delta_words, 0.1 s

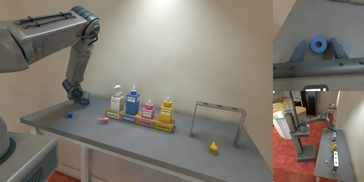R -311 348 960, 1 63 78, 100 0 -1, 58. Base. Camera 367, 2 26 97, 100 -8 0

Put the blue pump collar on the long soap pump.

R right 0 close 28
